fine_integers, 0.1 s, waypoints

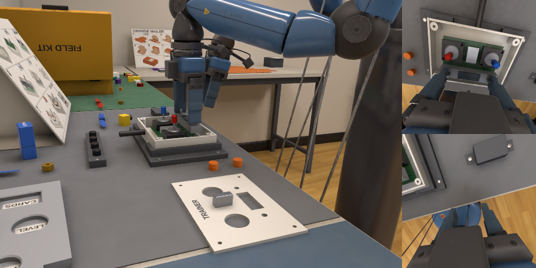R 293 -216 58, 24 1 -97, 0 -100 0, 54. L 390 -40 70, -1 0 -100, 10 -99 0, 89. Base. Camera 543 634 238, -26 -92 -30, -96 26 3
29311,-21625,5831,-31127,-48,-3862,5383,38996,-3989,7000,31353,1630,-127,8851,0,0,0

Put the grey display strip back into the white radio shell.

29350,-21622,5866,-31178,-243,-3801,5383,39002,-3992,6676,31354,1508,2,7852,17,17,5
